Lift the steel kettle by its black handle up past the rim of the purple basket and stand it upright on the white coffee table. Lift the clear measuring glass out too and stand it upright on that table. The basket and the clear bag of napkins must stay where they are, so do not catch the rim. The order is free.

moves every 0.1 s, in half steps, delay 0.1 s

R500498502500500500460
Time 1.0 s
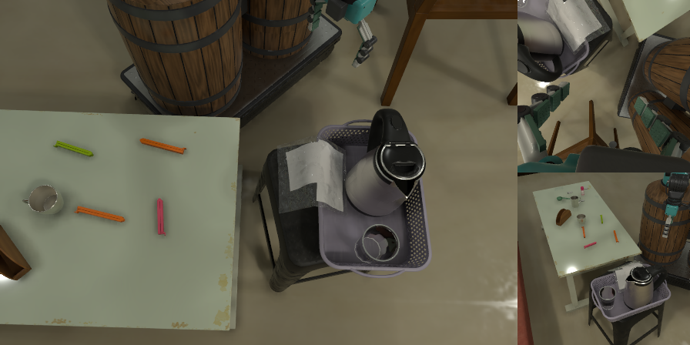C570 R545665381500600500431500573116

R502504498502502496460
R507512489503502488460
R514522479508504479500
R518532469510508469460
R525544460515510459460
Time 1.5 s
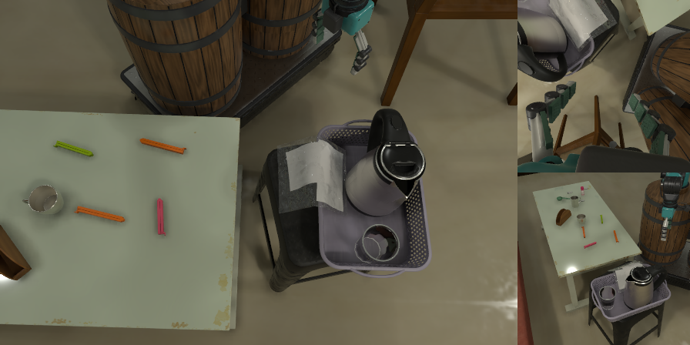C570 R547669377512599504433504575093

R530552454518510453500
R530556450518510451500
R530554448518512449500
R528550450516512451500
R526546456515510457500
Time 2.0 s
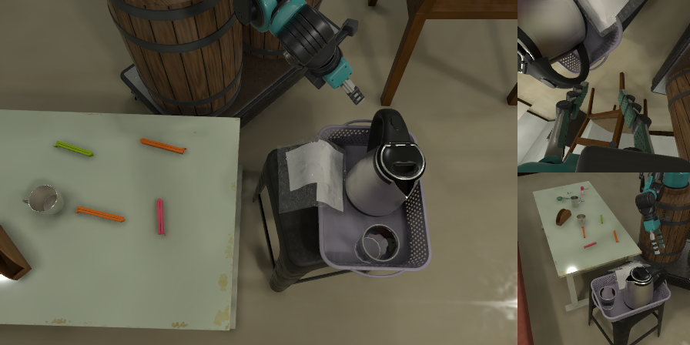C570 R555684364554583515447519583060

R521538464513508463500
R516530469510508471500
R512522479508506479500
R509516485505502484500
R505508492503502490500
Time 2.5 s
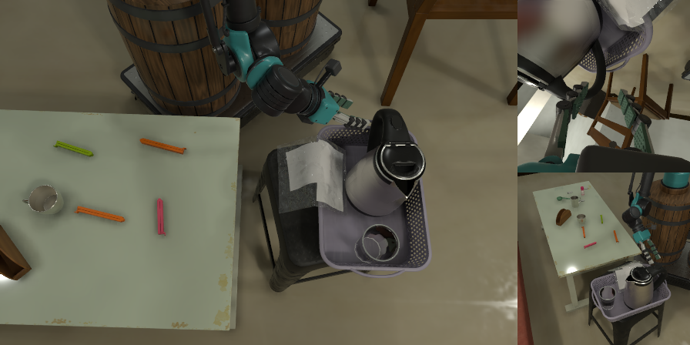C570 R560693355576562518459524588060

hold
R500498502500500500500
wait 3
R500496502
R500494502
hold
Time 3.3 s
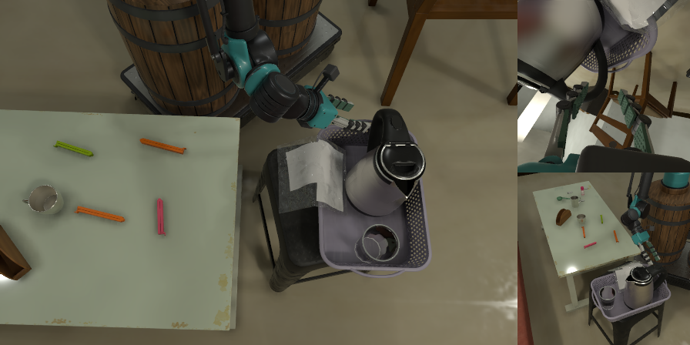C570 R561694354578560518460524589060

R500496502
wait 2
R514504505500500494500
R531512508503498488500
R549522512505498482500
R561528513506498480500
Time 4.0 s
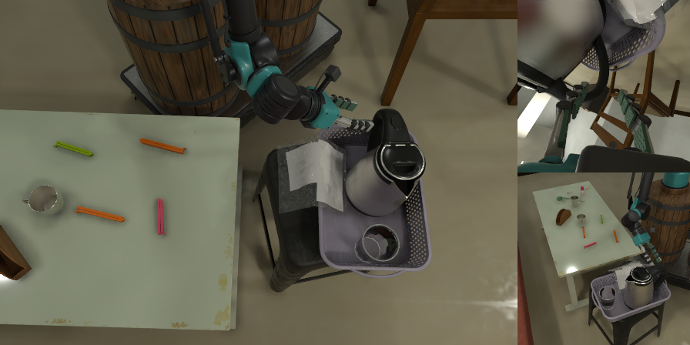C570 R564695355580557519461525589060

R567528515503498482500
R565528515503500486500
R557524514503500492500
R547520512500500494500
R535514509500500496500
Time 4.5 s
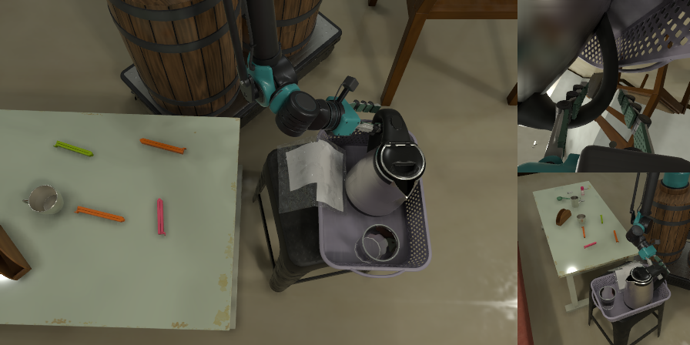C570 R581704359587544522464527589060

R523508508
R512502505
hold
hold
hold
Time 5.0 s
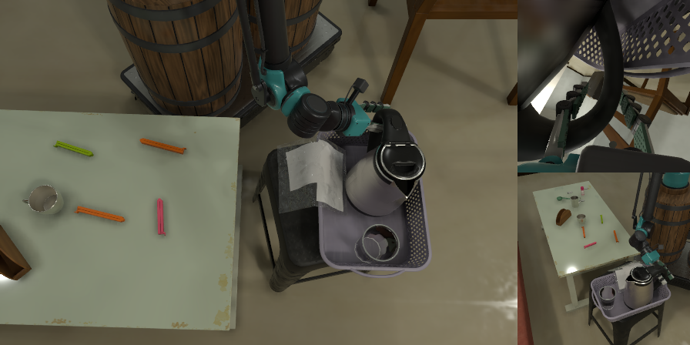C570 R587706360588543522464527589060

hold
hold
R498498500
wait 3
R500496502488494495460
R500496502477488492460
R500498500473488492460
R500498500474488494500
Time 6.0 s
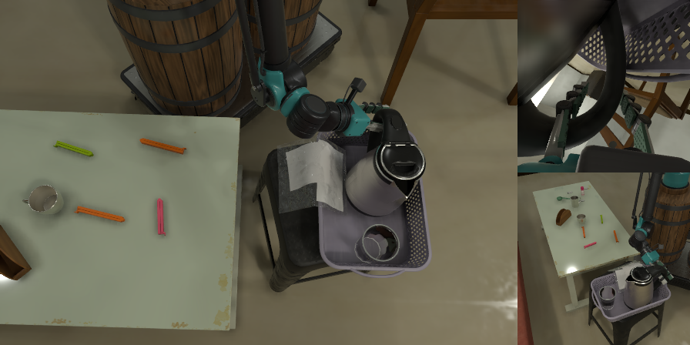C570 R587706360588542523461536585060

R500496502484492497500
R498496502494498500460
R498498502498500500460
R500496502498500500490
R498494500496500500490
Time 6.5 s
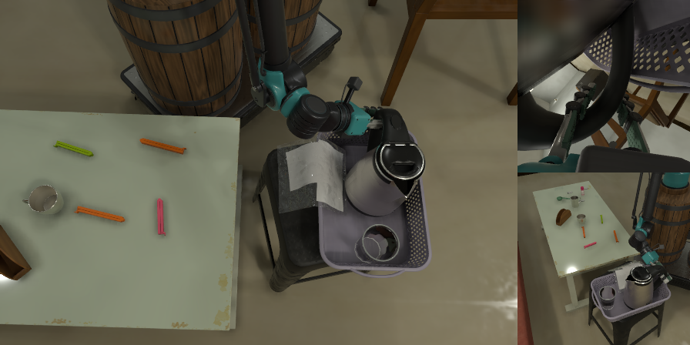C570 R587707360588542523458546578039

R500494500494500498490
R500494500492500497490
hold
hold
hold
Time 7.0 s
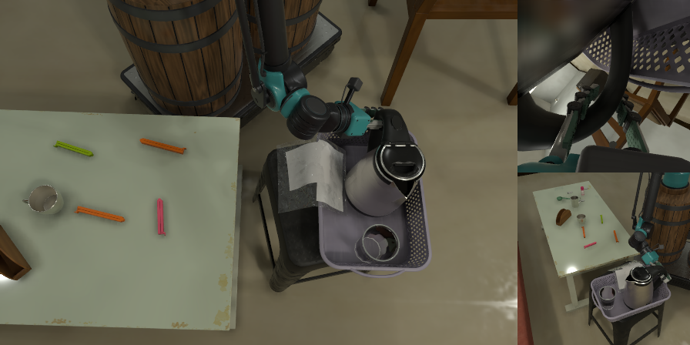C570 R587707360588542523458545579036

hold
R496476502
R492454501
R490426501
R488398499
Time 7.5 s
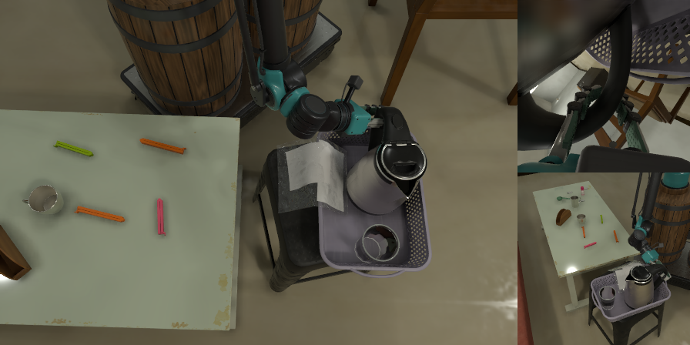C570 R586703360588541524458543580034

R488384499
R482386497
R459404487490504499500
R432426475492508499500
R410458465490510499500
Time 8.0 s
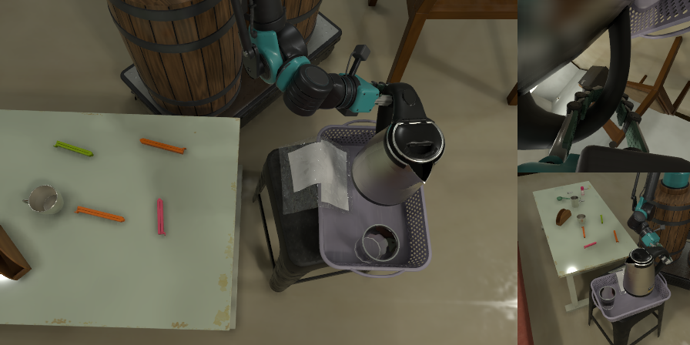C570 R581676358588542523458544579034

R401484460490510499500
R397494458490510499500
R397496460490510501500
R397498460488510501500
R397498460488510501500
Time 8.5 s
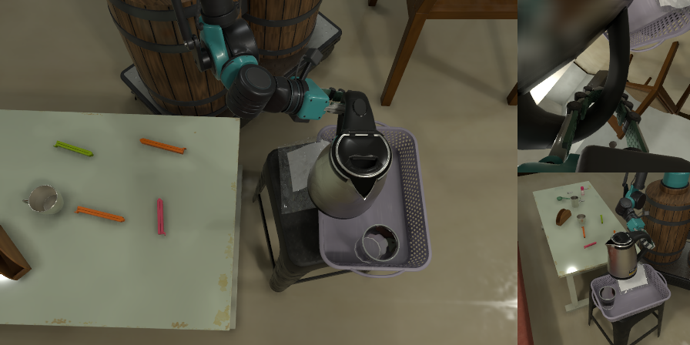C570 R554672348590541515467543584033

R395498458488510501500
R395498458490510503500
R397498460490510503500
R397496460488510503500
R397496460488510503500
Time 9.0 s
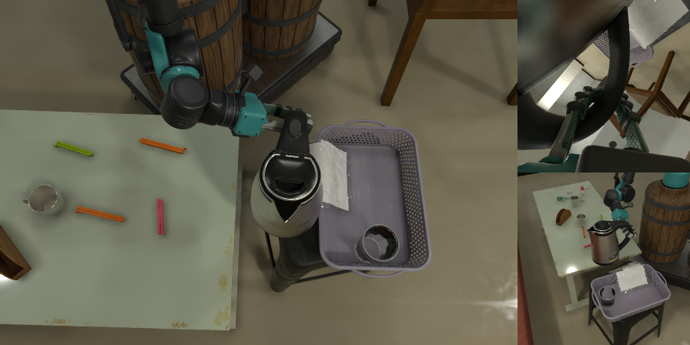C570 R526673337591541506475543587033

R397498460490510503500
R397498458490510503500
R395498458488510503500
R395496460488510505500
R397496458490510505500
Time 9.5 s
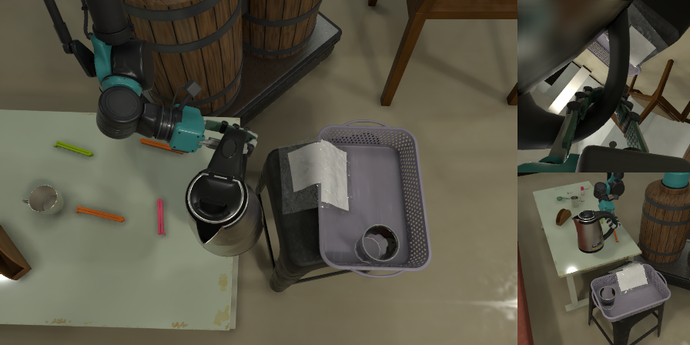C570 R497673326591541496484544589033

R397498458490510503500
R395498458490510503500
R395496460490510505500
R397496460490510505500
R397502458490510505500
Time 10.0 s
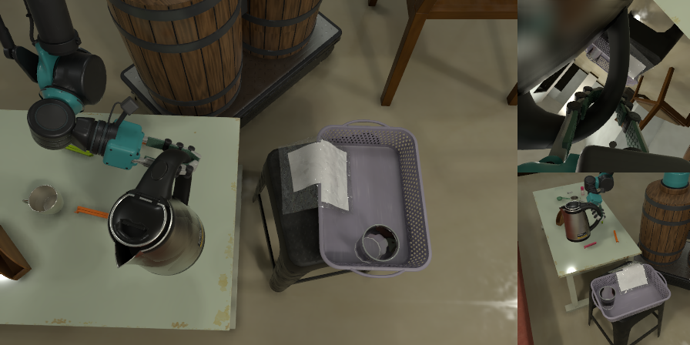C570 R469674315590541488493543590033

R399512460490512505500
R405530462490512505500
R414550465490512505500
R432570473
R451586482
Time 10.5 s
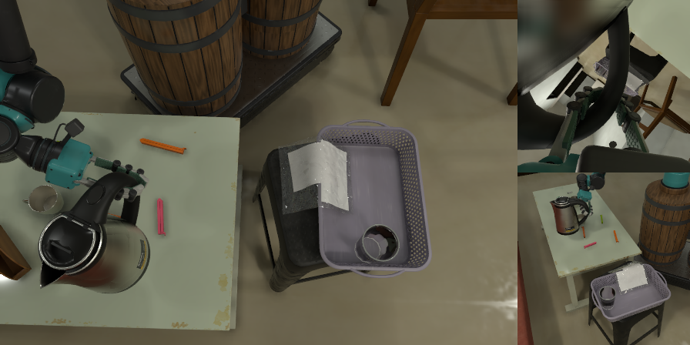C570 R442682304589541478502543590033

R473594490489500507500
R486594497
R494580500
R498562502
R500540502
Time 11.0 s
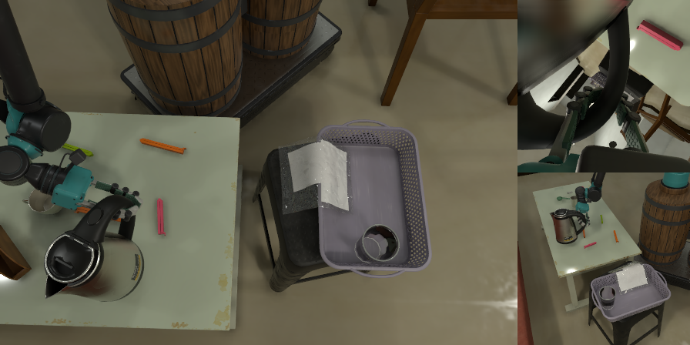C570 R435708301589540477504543590033

R498524502
R498508502
hold
hold
R498492502487500507500
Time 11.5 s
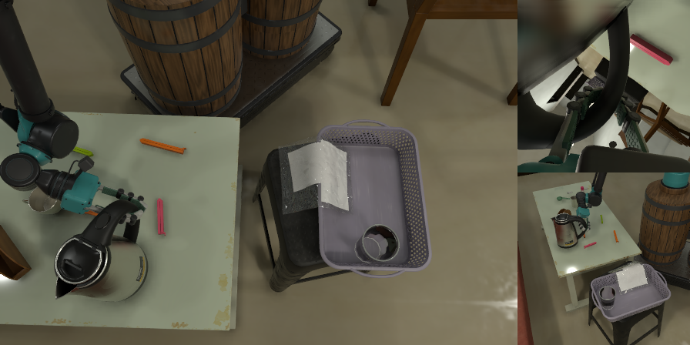C570 R435716301588541477503543590033

R498492502485500509500
R498494500485500509500
R500496500
R500500502
R498502502487500507500
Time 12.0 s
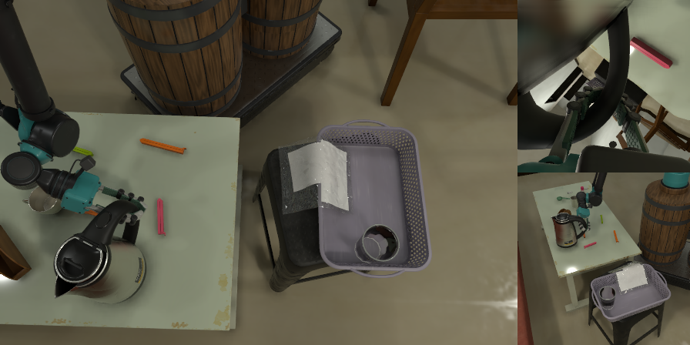C570 R435716301588542476502546589033

R498502502
R498502502
R498502502
R498502502
R500502502
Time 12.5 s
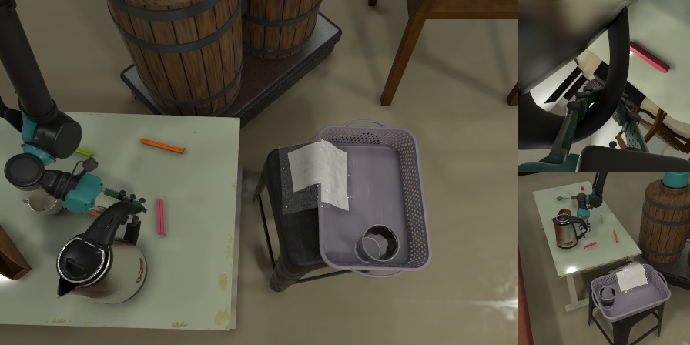C570 R435719301587542476502547588033

R498492502490500505500
hold
hold
hold
hold
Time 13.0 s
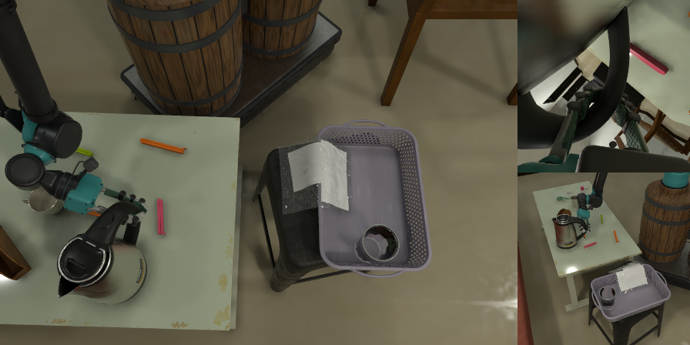C570 R435720301587543475502547588033

hold
R500490502494502504521
R502496500512506495500
R502496502523510494500
R500496502523512494500
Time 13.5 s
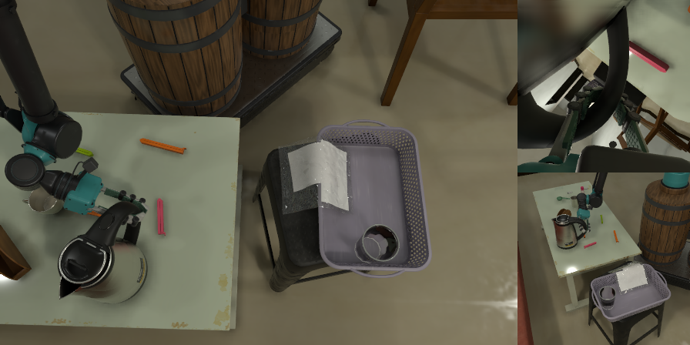C570 R435720301588542476505542591031

R500498502520514496500
R498498502512508497500
R498496502
R486490505500500500500
R471482512
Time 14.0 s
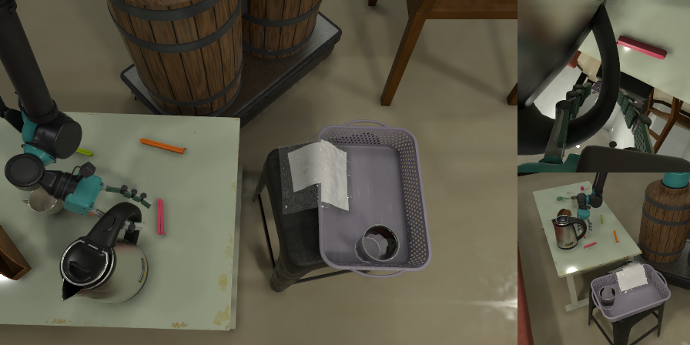C570 R435719301587542476514527595058

R450472518
R434466521
R422458526
R423452530
R447442532
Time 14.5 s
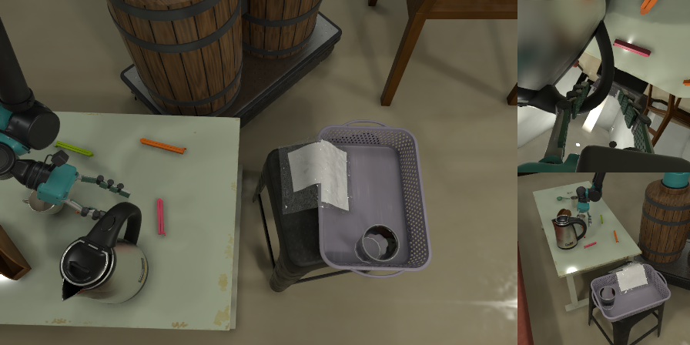C570 R420712306587542475514527595060

R474434530
R494438526
R502450520
R503470512
hold
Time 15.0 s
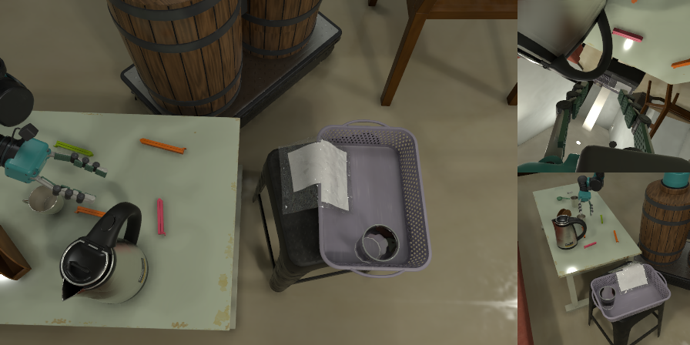C570 R413697313587542475514527595060

hold
hold
hold
hold
hold
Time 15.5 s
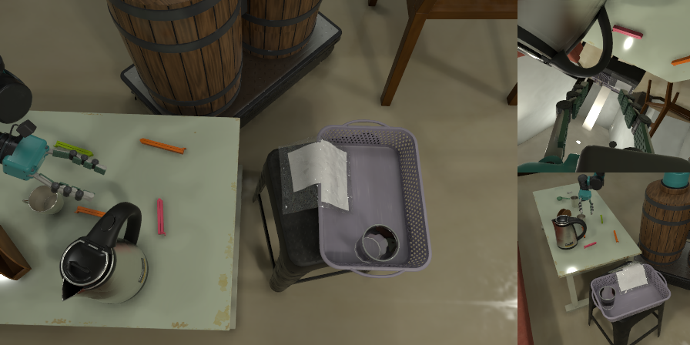C570 R413696314587542476514527595060

hold
R504496500
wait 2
R500498502
R502488504500500500540
R505470508500500500540
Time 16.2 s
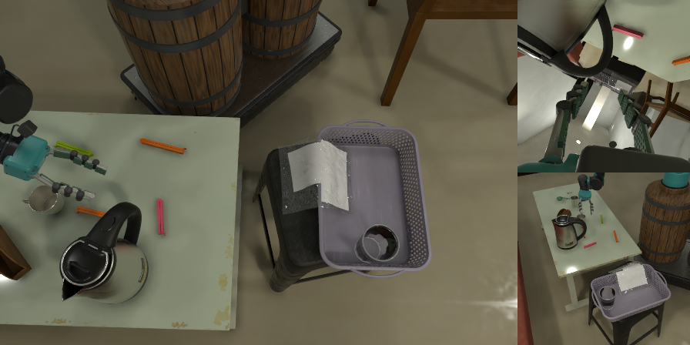C570 R414696313587542476514527595060

R519452512498498502540
R539440511496496506540
R570448503491488513540
R599474494482478523500
R617496487478472528500
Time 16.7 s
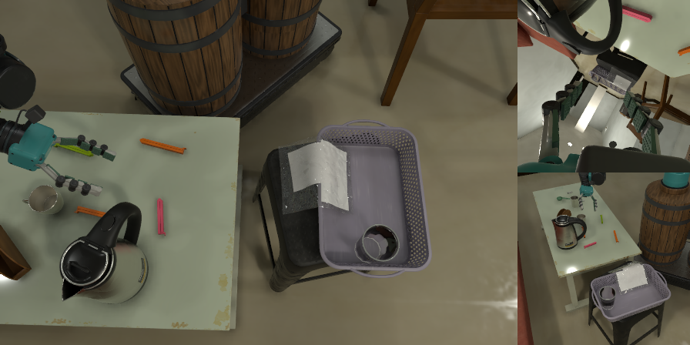C570 R425685315586547479505533594088

R622506483478472530500
R622510481480472529500
R620510481480474529500
R620510481478474528500
R620510481478474528500
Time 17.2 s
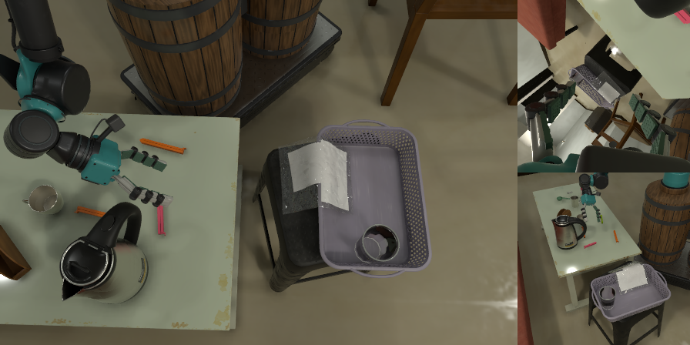C570 R458688309574567490469547583101

R620510481480474529500
R620508481480474529500
R620508481478474528500
R618510481478472528500
R618510481478472528500
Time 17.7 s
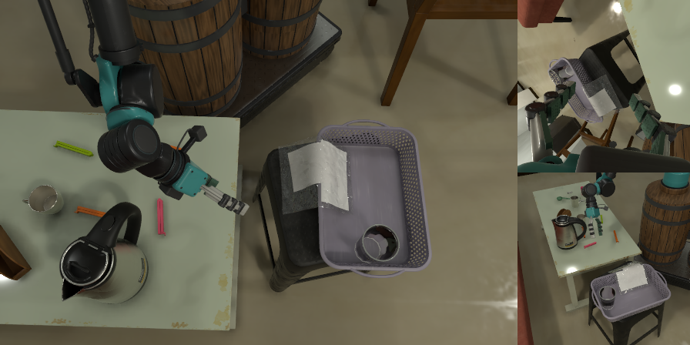C570 R491691303555583493436548561101

R620510479478474528500
R620508479478474526500
R620508479478474526500
R620510479478474528500
R620510479478474528500
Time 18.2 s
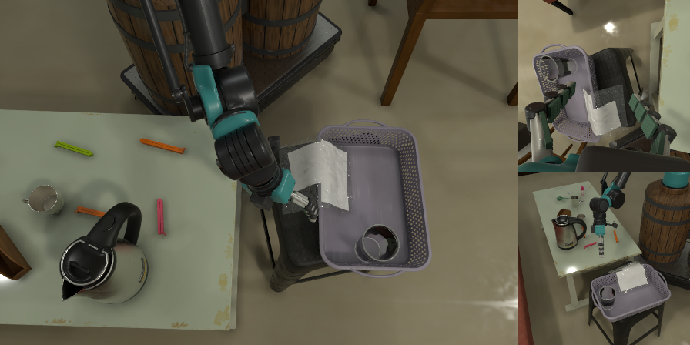C570 R524695297534593487412536532101

R620510479478474526500
R620508479478474526500
R616508479478474526500
R606508482480476525500
R589508485482480521500
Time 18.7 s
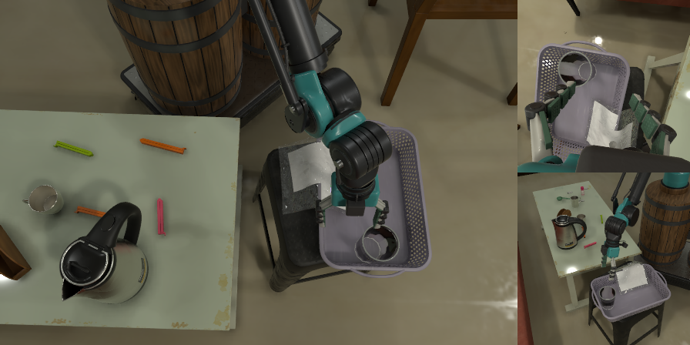C570 R556698291513596475401514503101

R573506486485484517500
R557504488489488513500
R539502493491492507500
R520498498494494504500
R508498501
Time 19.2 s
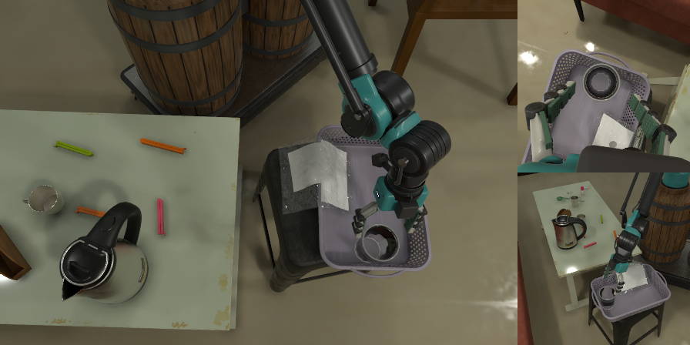C570 R573700288504594467401501489101

hold
hold
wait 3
R496496500
hold
R498496502
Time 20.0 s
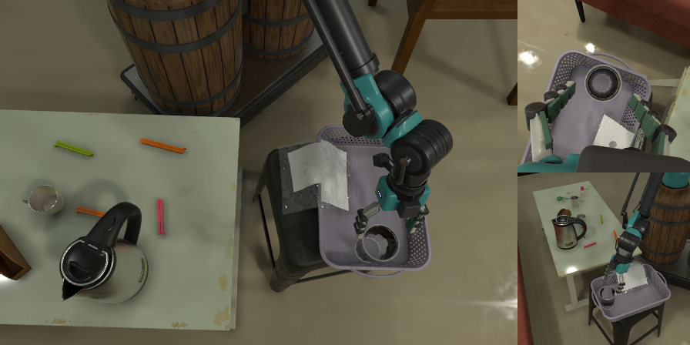C570 R573700288504594466401500489101

hold
hold
R502510496
R505524492
R505540486
R505548484
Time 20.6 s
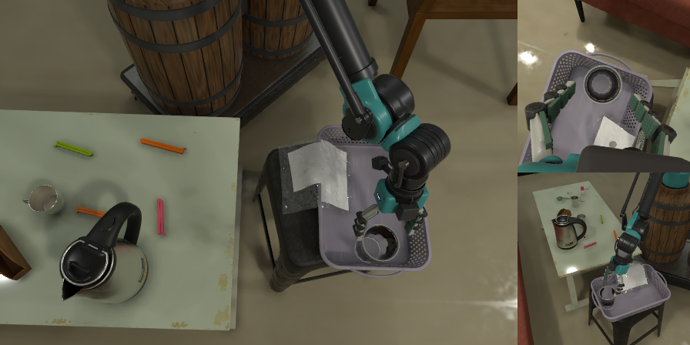C570 R573703287504594466401500489101

R503548484
R501540486
R499528488
R501518492
R500508498
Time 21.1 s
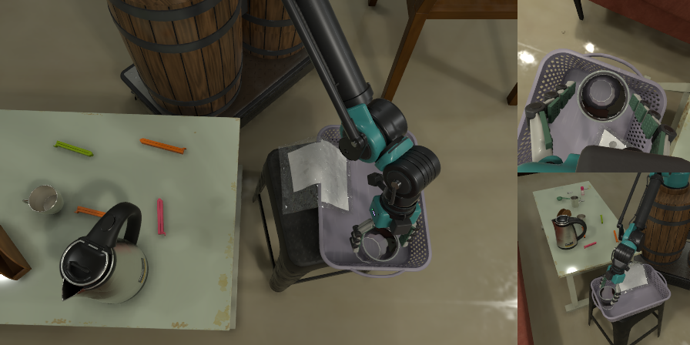C570 R574715283504594466401500489101

hold
hold
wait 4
R502496502
hold
hold
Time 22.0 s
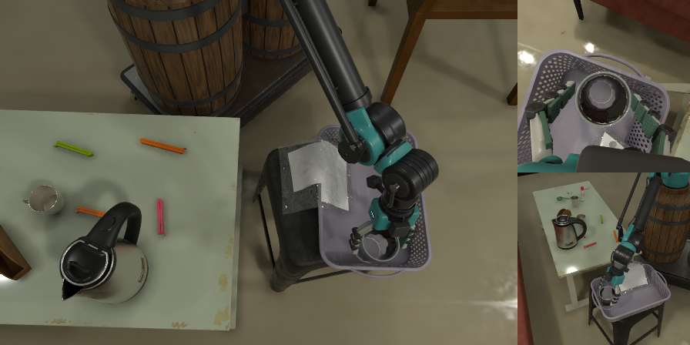C570 R574716282504594466401500489101

hold
R500496502500500500474
hold
hold
hold
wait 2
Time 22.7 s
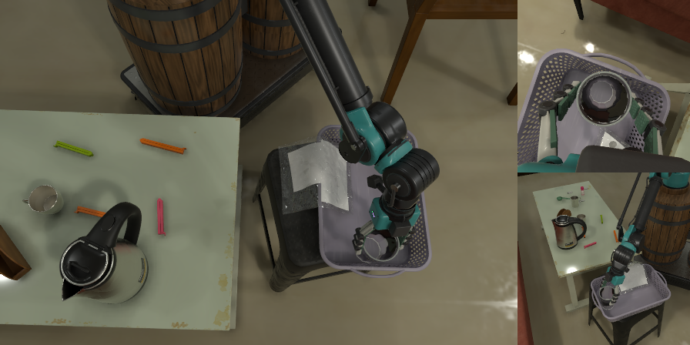C570 R574716282504594466401500489082

hold
R500496500500500500492
hold
hold
hold
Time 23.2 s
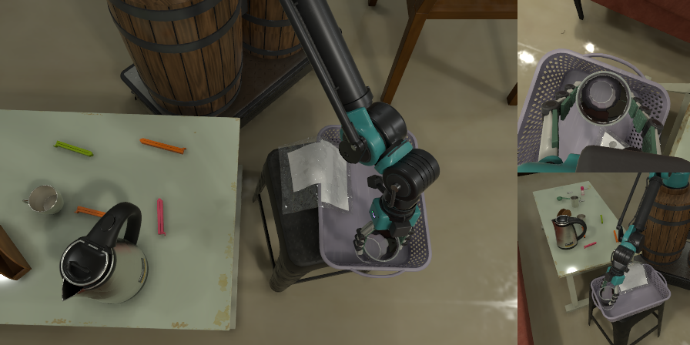C570 R574716282504594466401500489081

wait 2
R498478502
R498456502
R500428502
R500406502
R494394502
R484392501
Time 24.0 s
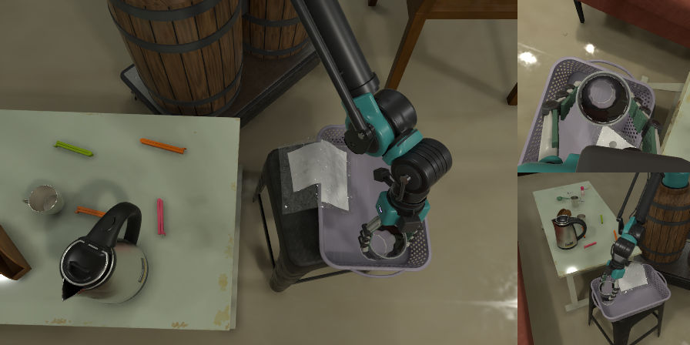C570 R574702282504594466401500489081

R456408499500504500500
R428430498500508500500
R404460499498510500500
R394486500498510500500
R390498499500510500500
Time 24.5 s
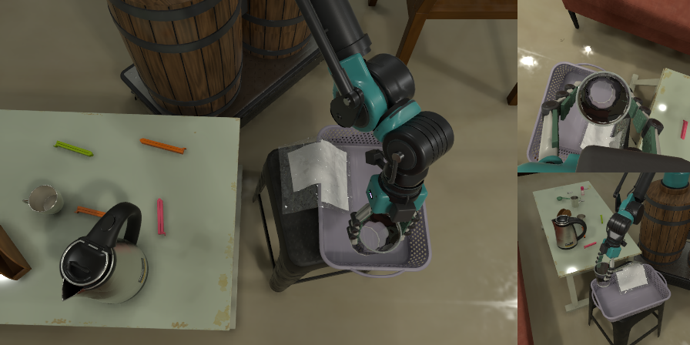C570 R559682282503594466400501493081

R390500499502510502500
R390500497502510502500
R390500497500512502500
R390500499500512500500
R390500499500510500500
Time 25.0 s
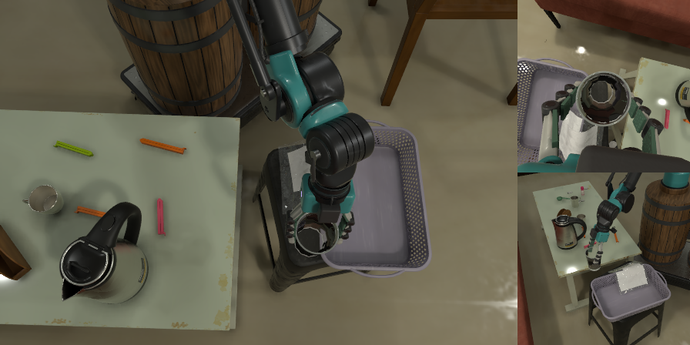C570 R529683281499594466400501503081

R388500499500510502500
R390500497502510502500
R390500499502510502500
R390500499500512500500
R392508500500512500500
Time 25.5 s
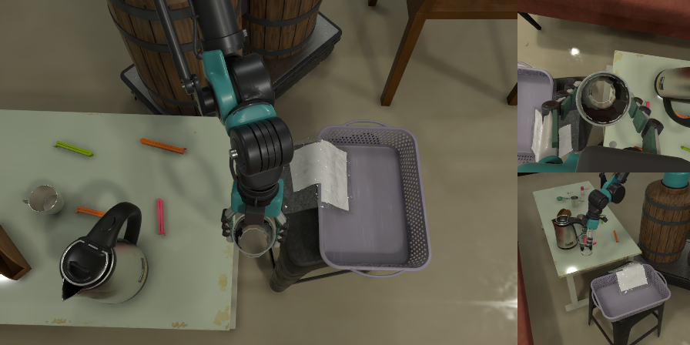C570 R499684281496594466401500512081

R396520498500512502500
R404540499500512502500
R416560499500510502500
R438580501
R458592501
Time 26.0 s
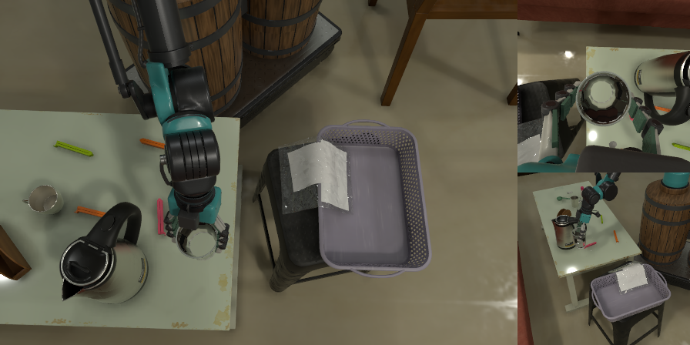C570 R472694280493594466403501523081

R478596502
R490594501
R498582502
R500564502
R502544502
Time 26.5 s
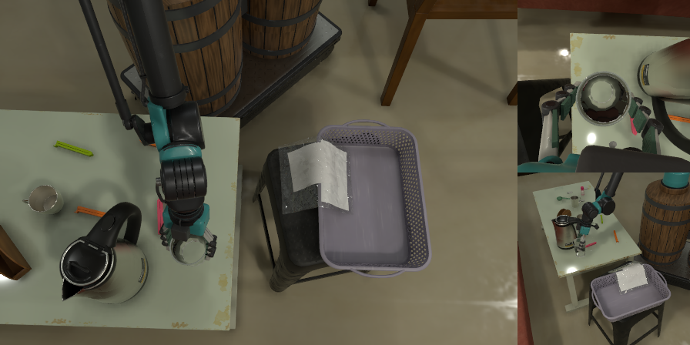C570 R465720280492594466403500523081

R502528502
R500510502
R500498502
hold
hold
